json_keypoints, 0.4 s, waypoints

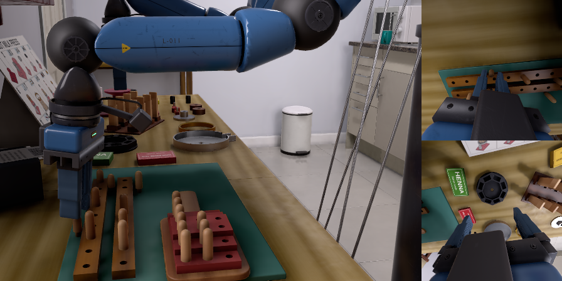R 582 -261 166, 0 0 -100, 0 -100 0, 94. L 648 237 58, 9 -2 -100, -29 -96 0, 22. Base. Camera 569 869 316, -18 -95 -26, -98 18 0
{"right": {"points": [582.0, -261.1, 286.1, 582.0, -204.1, 166.1, 582.0, -318.1, 166.1]}, "left": {"points": [638.0, 239.7, 177.8, 642.2, 216.7, 58.2, 654.6, 257.0, 58.4]}, "base": [0.0, 0.0, 0.000]}

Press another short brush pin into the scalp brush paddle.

{"right": {"points": [582.7, -261.5, 286.3, 582.6, -204.5, 166.3, 582.6, -318.5, 166.3]}, "left": {"points": [636.9, 240.0, 155.7, 641.1, 217.0, 36.2, 653.6, 257.4, 36.3]}}
